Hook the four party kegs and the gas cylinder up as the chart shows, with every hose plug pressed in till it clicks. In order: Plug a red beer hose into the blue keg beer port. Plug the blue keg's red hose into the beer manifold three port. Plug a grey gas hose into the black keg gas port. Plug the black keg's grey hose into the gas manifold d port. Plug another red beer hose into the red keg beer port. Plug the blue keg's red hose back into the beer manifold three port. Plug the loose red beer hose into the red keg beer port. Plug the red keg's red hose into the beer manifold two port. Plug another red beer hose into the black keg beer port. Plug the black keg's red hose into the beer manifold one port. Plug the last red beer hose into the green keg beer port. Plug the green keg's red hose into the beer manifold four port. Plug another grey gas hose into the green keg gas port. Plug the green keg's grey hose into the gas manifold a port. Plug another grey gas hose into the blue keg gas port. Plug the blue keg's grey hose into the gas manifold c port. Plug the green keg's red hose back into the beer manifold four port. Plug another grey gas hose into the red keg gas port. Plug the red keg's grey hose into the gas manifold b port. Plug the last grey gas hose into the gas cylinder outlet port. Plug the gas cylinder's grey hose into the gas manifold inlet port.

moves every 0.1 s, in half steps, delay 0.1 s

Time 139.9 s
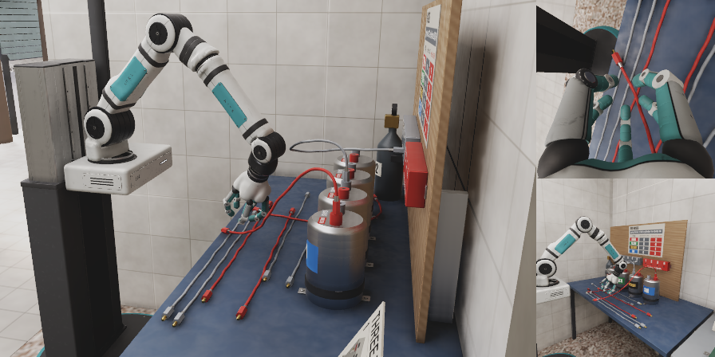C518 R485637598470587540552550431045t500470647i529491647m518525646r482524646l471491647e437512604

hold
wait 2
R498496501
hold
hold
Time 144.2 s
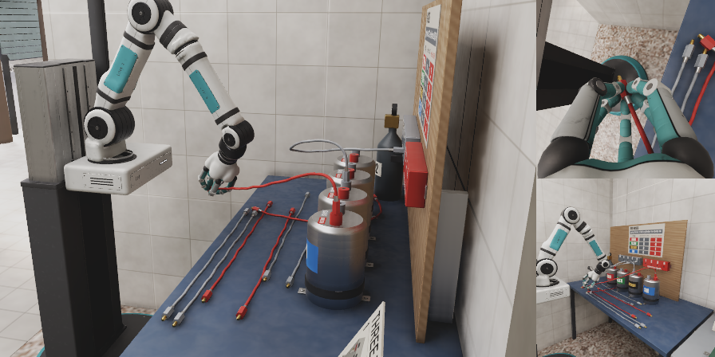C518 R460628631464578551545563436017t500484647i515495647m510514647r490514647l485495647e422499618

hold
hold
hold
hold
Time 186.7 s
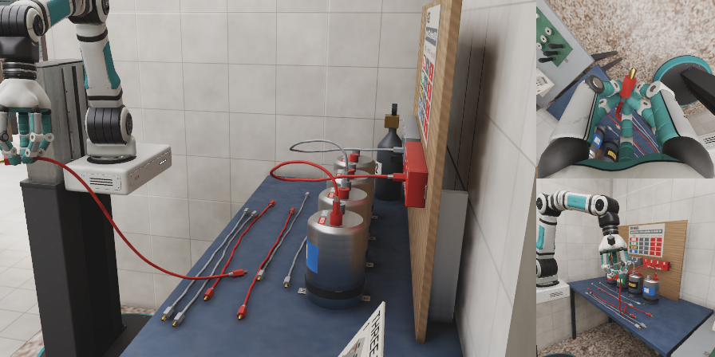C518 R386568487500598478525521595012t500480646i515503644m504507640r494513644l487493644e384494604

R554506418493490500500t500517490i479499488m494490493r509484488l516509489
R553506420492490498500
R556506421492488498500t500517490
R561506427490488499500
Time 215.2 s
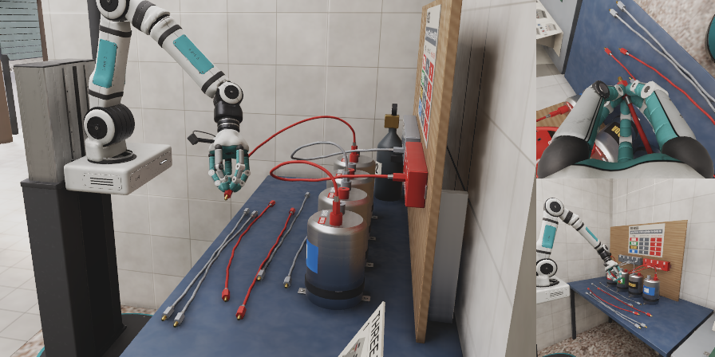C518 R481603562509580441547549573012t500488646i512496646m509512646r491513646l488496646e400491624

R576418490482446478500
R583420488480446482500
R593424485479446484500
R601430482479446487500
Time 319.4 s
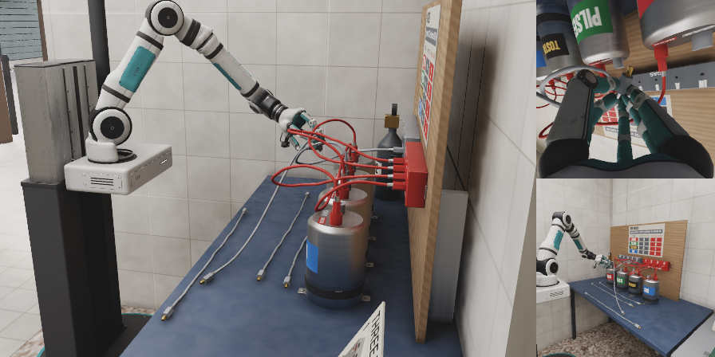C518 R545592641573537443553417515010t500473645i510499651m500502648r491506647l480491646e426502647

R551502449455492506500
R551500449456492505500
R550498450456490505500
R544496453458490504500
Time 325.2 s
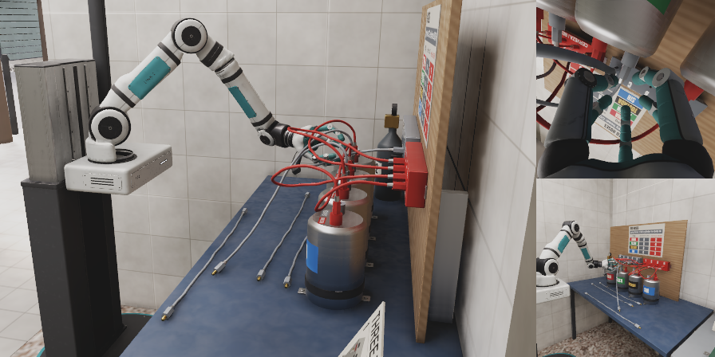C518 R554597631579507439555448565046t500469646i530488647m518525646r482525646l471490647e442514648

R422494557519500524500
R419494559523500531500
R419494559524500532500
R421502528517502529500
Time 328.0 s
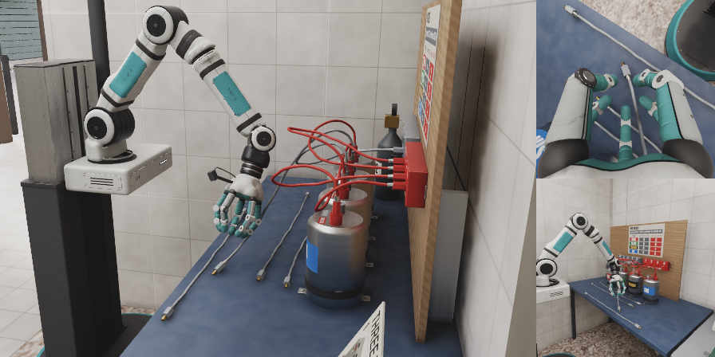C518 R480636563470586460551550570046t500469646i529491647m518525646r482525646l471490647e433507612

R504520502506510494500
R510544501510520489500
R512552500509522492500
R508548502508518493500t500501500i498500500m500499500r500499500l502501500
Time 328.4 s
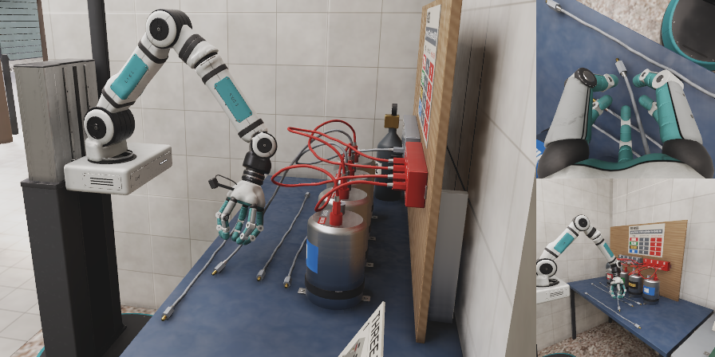C518 R481642563470589466559545567046t500469646i529491647m518525646r482525646l471490647e436509610

R503542501t500504500i494501500m497496500r503496500l505502500
R500534500t500508500i491503500m495493500r505494500l508503500
R498520501t500510500i489504500m494491500r506492500l510503500
Rt500511500i494502499m494491500r507491500
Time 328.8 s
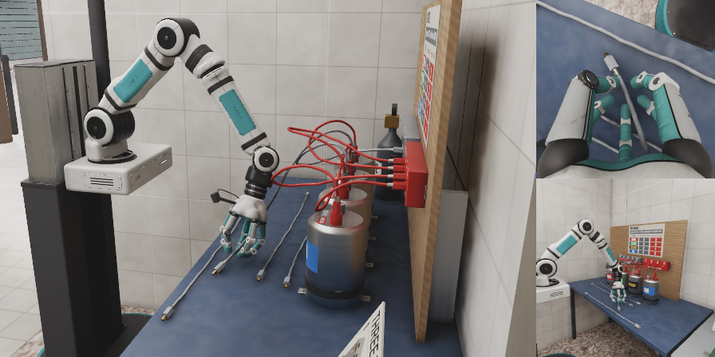C518 R483651564470591471564542564036t500474646i523492647m515521647r485521646l476492647e441515606

R497498499502500499500t500504500i494502499m497496500r503496500
Rt500504500m497497500r503496500l504501500
Rt500502499i495502498m498497498r502497498l504502498
Rt500503499i495502498m497496498r503496498l505502498
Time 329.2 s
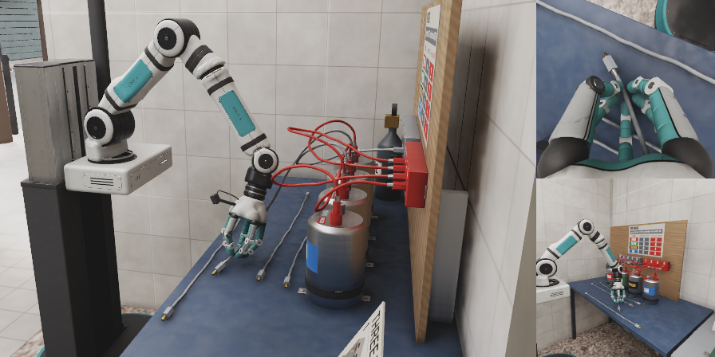C518 R483651564470591471564541564020t500482646i517495646m511515647r489515647l483494647e442515606

Rt500501500i500500501m499499500r501499500l501500500
Rt500502499i498500499m498498499r502497499l503501499
Rt500499501i502499501m501501501r499501501l499499501
Rt500501500i498500499m499499499r501499499l502501499
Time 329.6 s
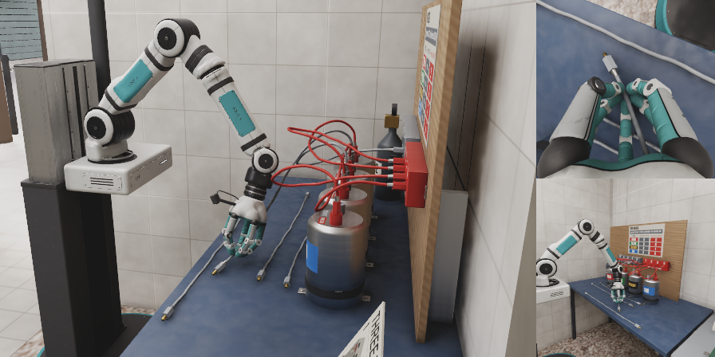C518 R483651564470591471564541564014t500484646i514495645m508512645r491512645l486495646e442515606

R497494499t500501500i497501499m499498499r501498499l502501499
R496484498498502501500t500500501i501500501m501501501r499501501l499500501
R491458493494506506500
R486432488492508510500
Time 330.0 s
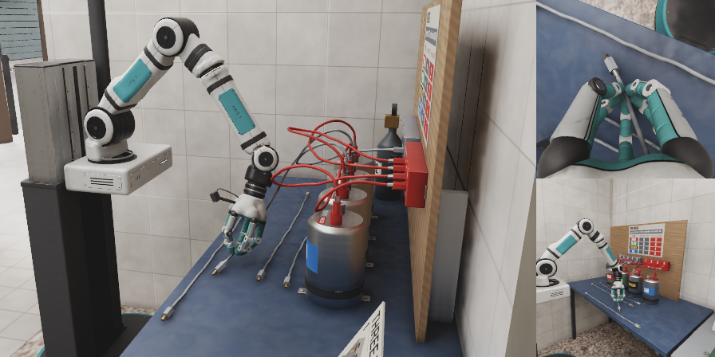C518 R482649563469590470565543563014t500484646i513496645m509512646r491512646l486496646e441514606

R474420476490510511500
R460422463489512513500
R443446450490512515500
R432472440489512513500
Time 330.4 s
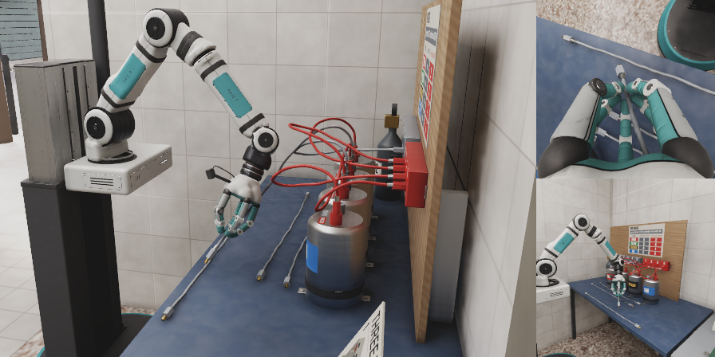C518 R475632557459585467565553554017t500484647i515495646m510513647r490514647l485495647e434509608

R432490440489510513500
R439498448490508511500
R446500460
R453498467
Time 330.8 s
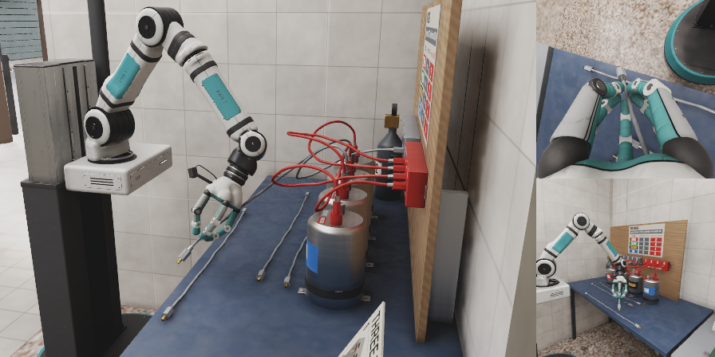C518 R461630545450579464564561546017t500484647i515495646m510513647r490514647l485495647e431508603

R457498470
R459500473
R467500480r500499500
R481498488
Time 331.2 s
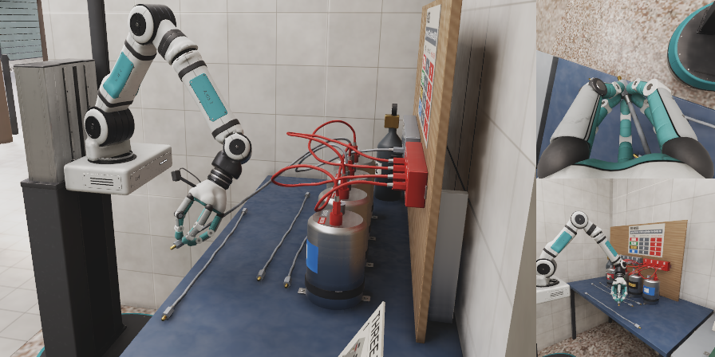C518 R452630538450579464564561546017t500484647i515495646m510513647r490514647l485495647e427506600

R493498495
Rr501499500
hold
hold
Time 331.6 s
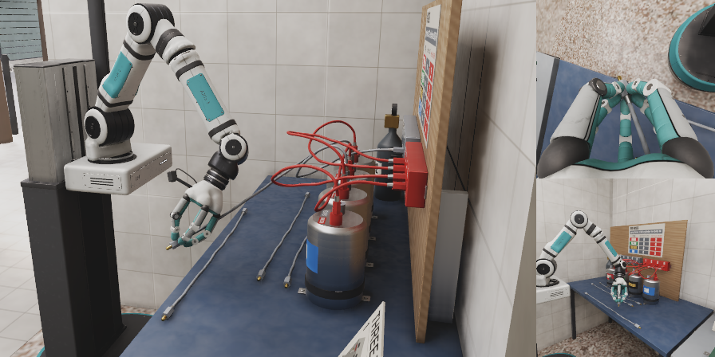C518 R451630537450579464564562546017t500484647i515495646m510513647r490514647l485495647e426506600

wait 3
Rt500501499r501498499
Rt500505499i497501500r501499499l504501500
Rt500506500i496501500l505501500
Rt500501500i495501500r500499500
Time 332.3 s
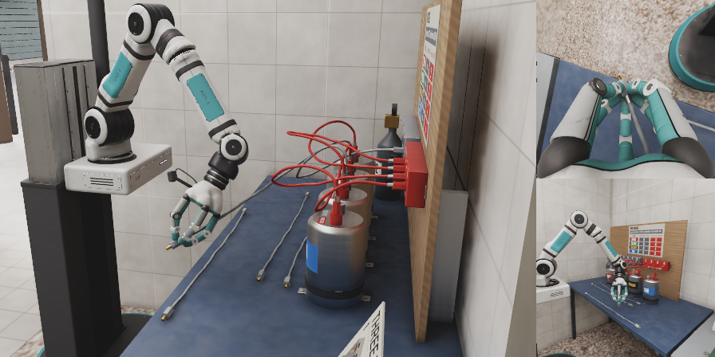C518 R451630537450579464564562546016t500485647i515495646m510513647r491513647l485495647e426506600

Rt500502498i496501497m497496497r503495497l504501497
Rt500507495i490503493m492490493r507488493l510503493
Rt500511493i484505489m489485490r511484489l517505489
Rt500511493i483506489m489485490r511484489l518506488
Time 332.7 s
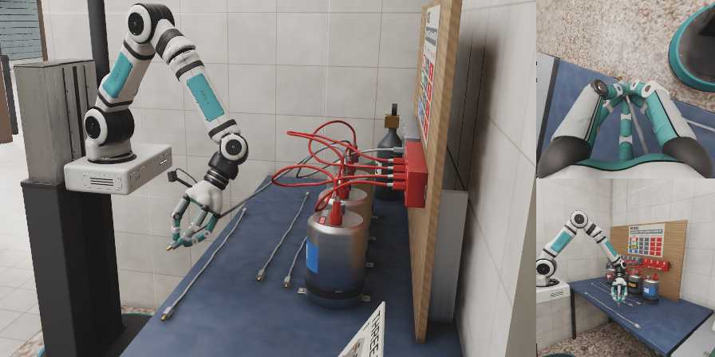C518 R451630537450579464564562546014t500487646i513496646m510513646r491513646l487496647e426506600

Ri484506490m490487491l517506489
hold
Rt500510494
Rm489487490
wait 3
R500494504500498500500
R505486513501492502500
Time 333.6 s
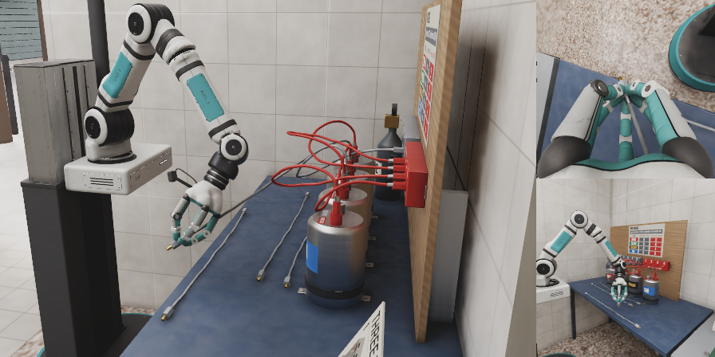C518 R451630537450579464564562546012t500488645i512496646m509511646r492512646l488496646e426506600

R519468533501478502500
R533446557500460504500
R542432575500450504500
R546426582500444504500
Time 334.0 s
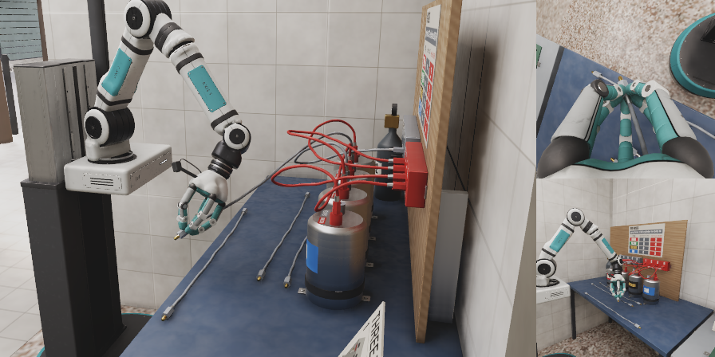C518 R455623544455578456554563556012t500488645i512496646m509511646r492512646l488496646e422501608

R546424582498442504500
R545426580498442504500
R544426579495444503500
R545426580494444501500
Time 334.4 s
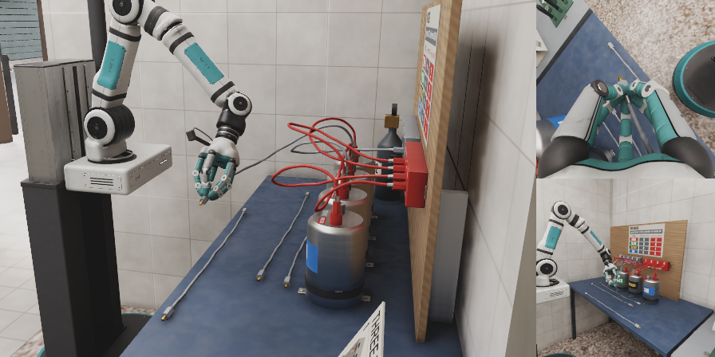C518 R467607562476576439523565572012t500488645i512496646m509511646r492512646l488496646e407493623

R546424582492442502500
R548422581492442502500
R548424581491444501500i485506490l517505489
R550424582488446500500
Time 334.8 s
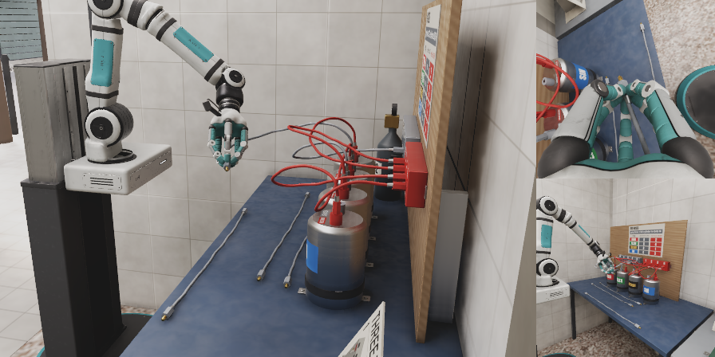C518 R478590580504571430489570571012t500488645i512496646m509511646r492512646l488496646e390490629

R555424582487446501500
R559428581485448502500
R567434579483452503500
R578442577482456506500
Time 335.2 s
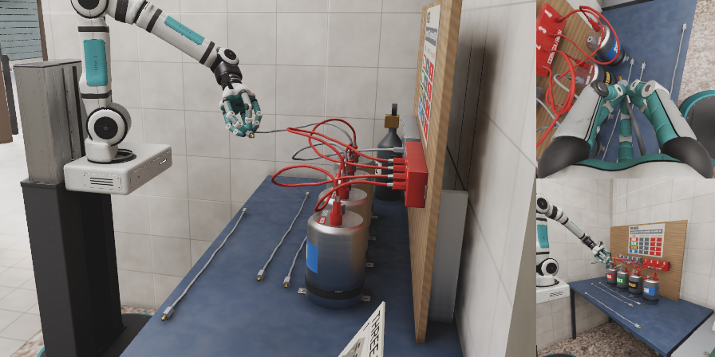C518 R491573599533564430462576553012t500488645i512496646m509511646r492512646l488496646e379490629

R586452575482460508500
R593462571480462509500
R599472567478466510500
R606480563477468511500
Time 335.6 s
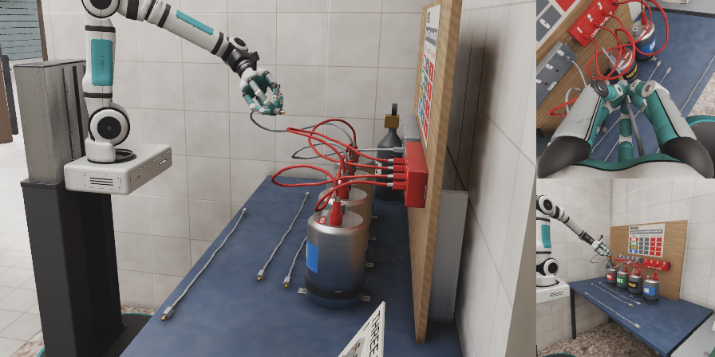C518 R510562617550557435445579526012t500488645i512496646m509511646r492512646l488496646e388490631

R611490558477470511500
R614498552476474510500
R614504549476476510500
R616510548476476510500
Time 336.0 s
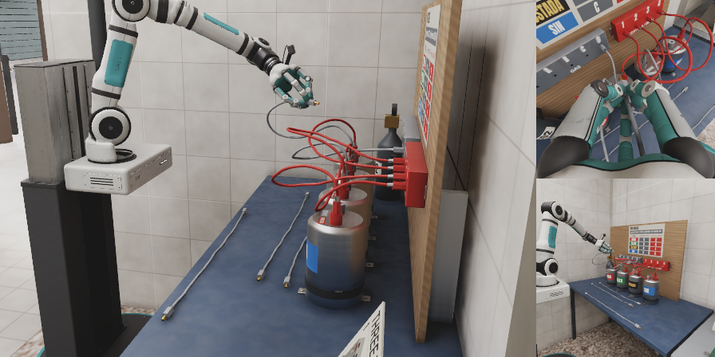C518 R535560630559550437434576499012t500488645i512496646m509511646r492512646l488496646e407493638

R615512546475478508500
R616514543474480506500
R615522542475480505500
R614530540475480505500
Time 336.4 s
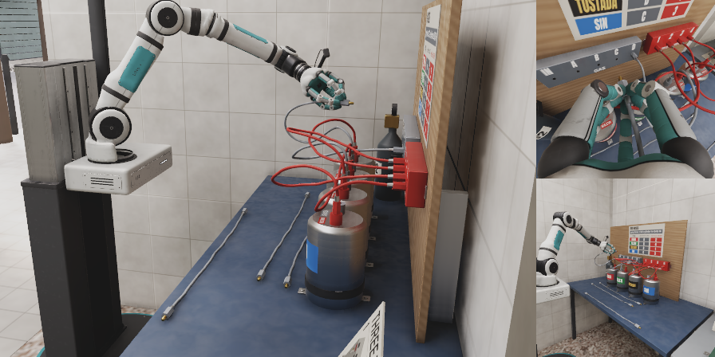C518 R561562641565542437431567474012t500488645i512496646m509511646r492512646l488496646e429504646

R609546531475484505500
R600566520474486506500
R580580506476490507500
R555584495483494507500
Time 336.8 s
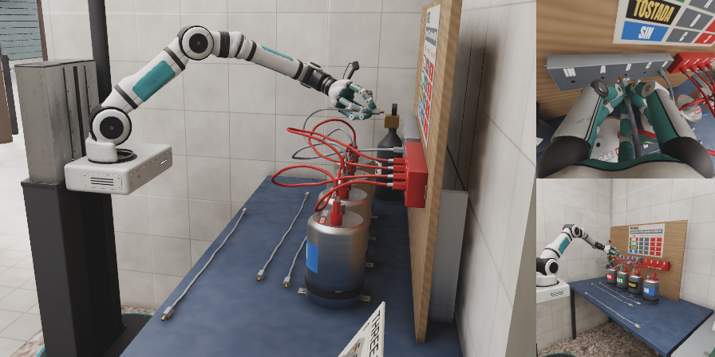C518 R585572649570535438431556453011t500488645i512496646m509511646r492512646l488496646e449523654

R533568490490496506500
R516542488492496502500
R505520493
R500506496
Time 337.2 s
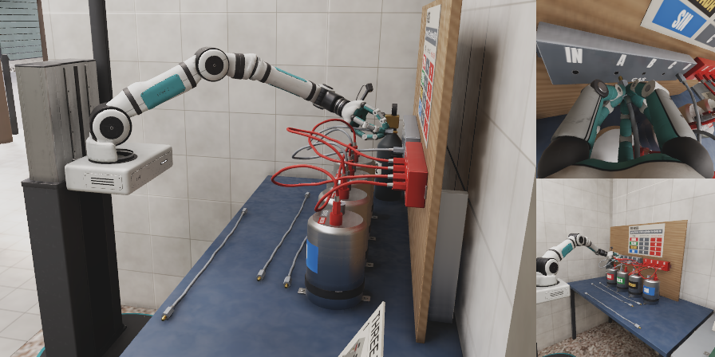C518 R595587649571532437430547446011t500488645i512496646m509511646r492512646l488496646e458536656

hold
hold
hold
R499498498
R505498497500496500500
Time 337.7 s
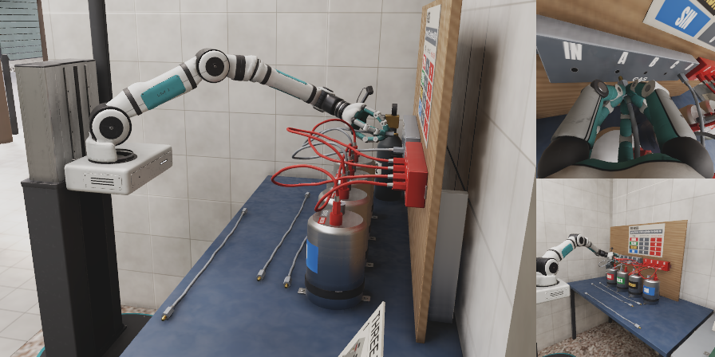C518 R595588648571532437431547445011t500488645i512496646m509511646r492512646l488496646e458537655

R510498494500494500500
R512498493
R510498494
R511498496
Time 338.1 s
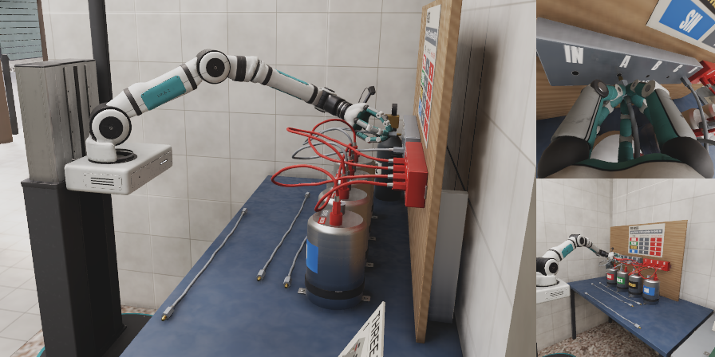C518 R597588648573532439432547444011t500488645i512496646m509511646r492512646l488496646e459538655

R513496495501498497500
R517498493
R523498491
R524498490500500500500
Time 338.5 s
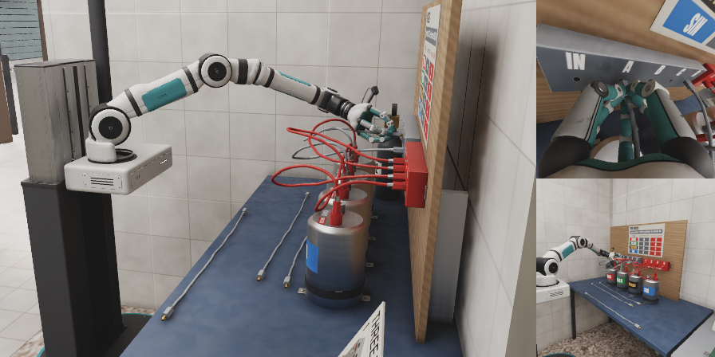C518 R600588647573531439433548443011t500488645i512496645m509511645r492512646l488496646e461541655

R528496488
R523498491
R518498492
R512498493t500503498i491501495m493490494r506488493l510501494
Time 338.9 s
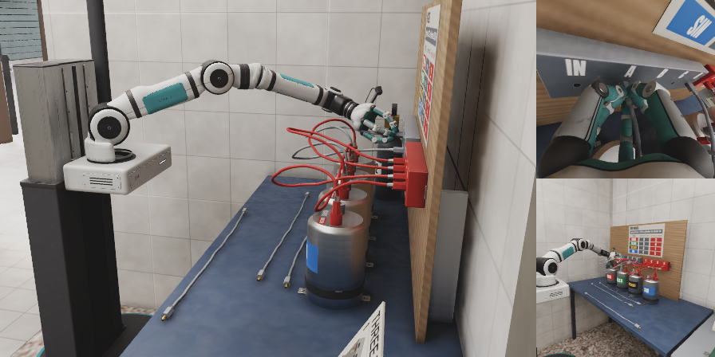C518 R602588647572532439432547444012t500490644i512498645m509514646r492514646l488498646e463546655

R504498495t500501500i494500498m496493497r504492496l506500497
R500498496i493501497m495492496r505491495l507501496
R498498497t500503499i492501496m494491496r506490495l509501495
Rt500505497i491502494m493491494r507489494l510502494
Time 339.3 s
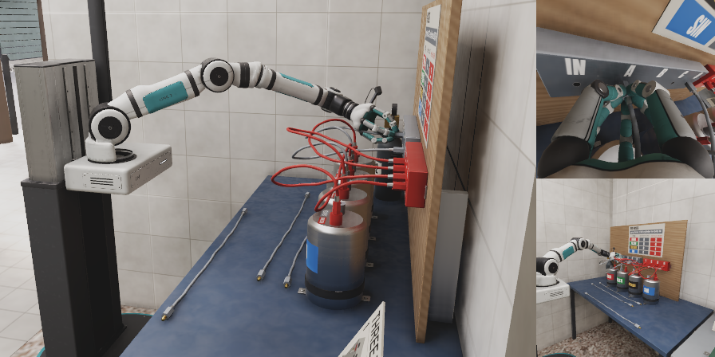C518 R602588647573532439432547444013t500489645i512497646m509513646r491514646l488497646e462544655

R500498496t500506497i489503494m493490494r507488493l512503493
Rt500507496i488503493m492489493r508488492l513503493
Ri487504493m491488493r509487492l514504492
Ri487504492m491488492r509487491
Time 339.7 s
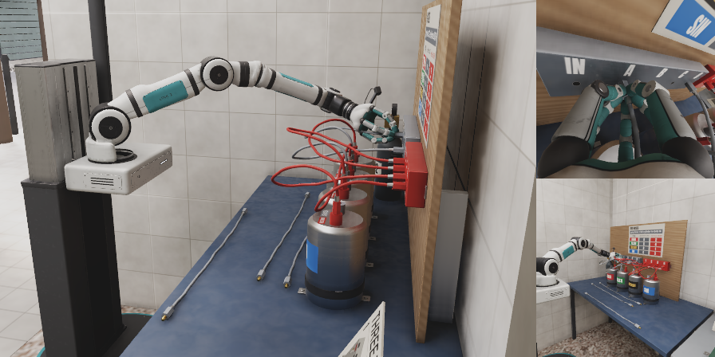C518 R602588647573531439433548444012t500489645i512496646m509512646r491513646l488497646e462543654

Rt500500498i495501496m496495495r504493495l506501495
Rt500487501i510497500m505507499r495506499l491496499
Rt500478502i520494501m510515501r489514500l480493501
Rt500478502i522493502m511517502r488516501l479493501
Rt500487501i515495502m509512502
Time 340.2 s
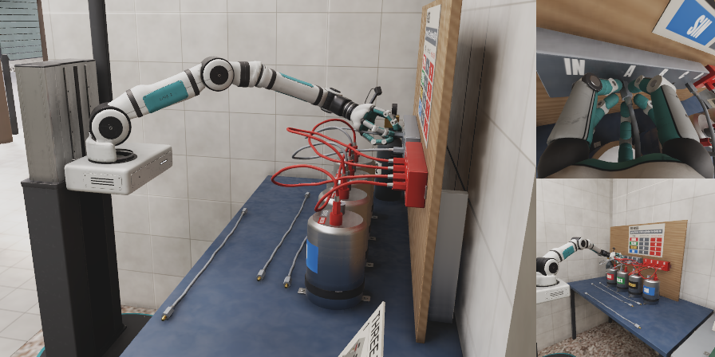C518 R602588647573531439433548443035t500473646i523493646m515520645r486520645l477492646e462543654

Rm504505501r496506501l493498501
Rt500496501m501501500r499501500
Rt500496501
Rt500495501
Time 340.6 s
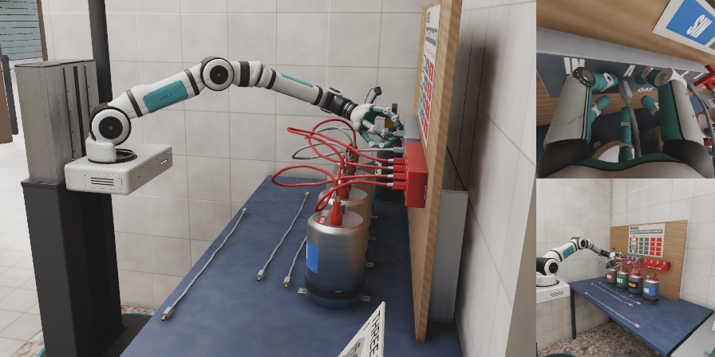C518 R602588647573531439433548443052t500467646i533489647m520528647r479528646l466489647e462543654

hold
Rt500494502
R498494501
R492486514t500494502
R486476527t500494502
R473458537t500497501
R463440543t500502500
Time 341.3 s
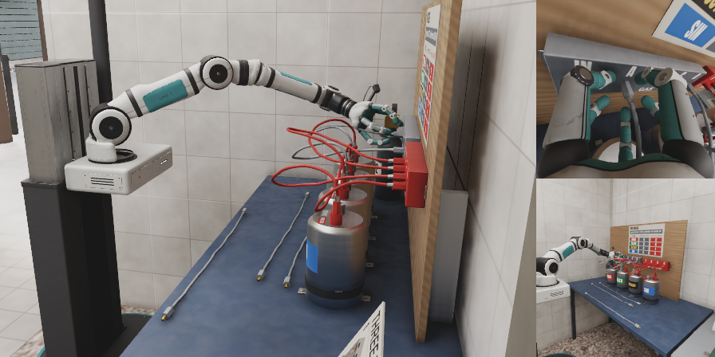C518 R601586650573531439433548443056t500462647i533489647m520528647r479528646l466489647e461542656

R454428541t500504499
R448426530503500501500
R431422513507500505500
R415420494512500509500
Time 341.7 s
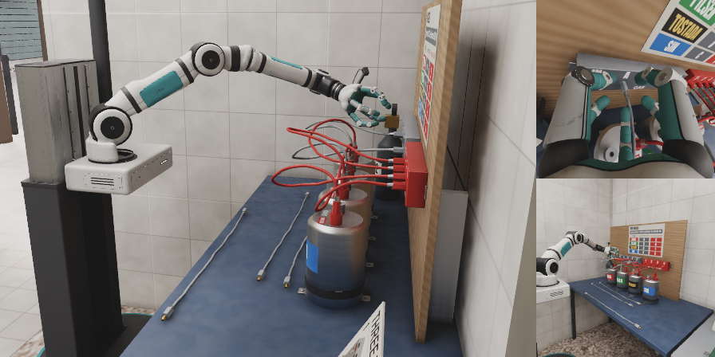C518 R592572659573532440433548443054t500465647i533489647m520528647r479528646l466489647e453530658

R402434467514502512500
R395456443515504514500
R395474427516508516500
R397484419516510516500
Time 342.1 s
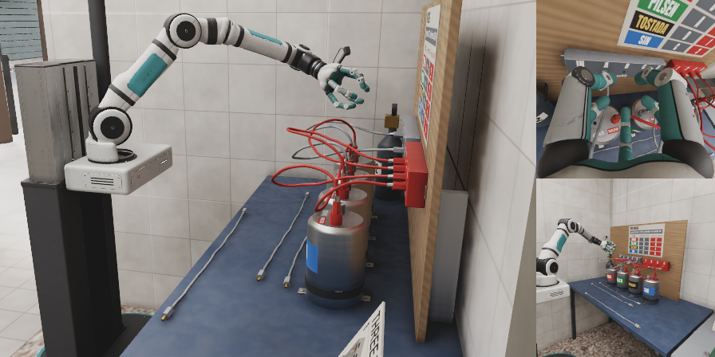C518 R571559653570543443429548448053t500465647i533489647m520528647r480528646l466489647e435509650

R398490414517512513500
R398494414516514511500
R400496413518516510500
R400498413519518509500
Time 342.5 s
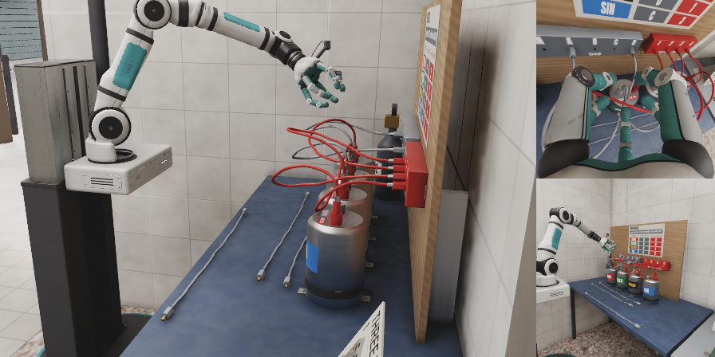C518 R549557635561556444421546460053t500465647i533489647m520528647r480528646l466489647e416496640

R399498411520520507500
R399498411519520505500
R401498410518522503500
R402498412519524501500
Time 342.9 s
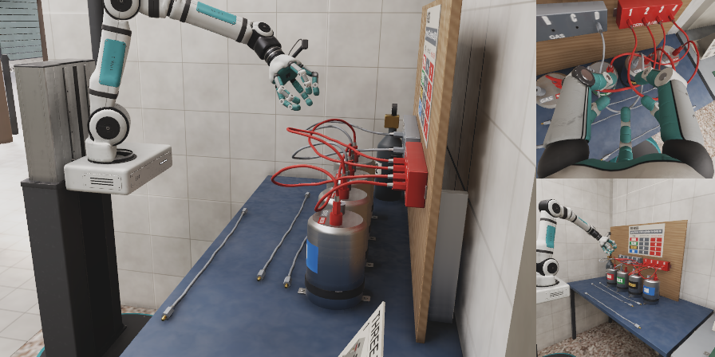C518 R527557617551566446415548477053t500465647i533489647m520528647r480528646l467489647e397491632

R403502411520526498500
R404508408520528498500
R408516406519530501500
R414522404519532501500
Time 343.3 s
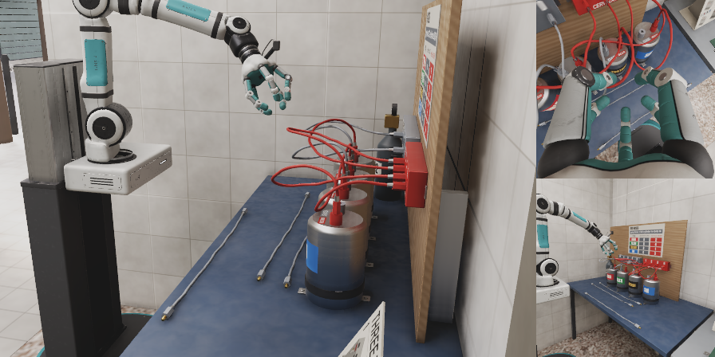C518 R505558597543574447414550501053t500465647i533489647m520528647r480528646l467489647e379490630

R420530403519536501500
R423540401518538503500
R430550400519538505500
R437556400520538502500
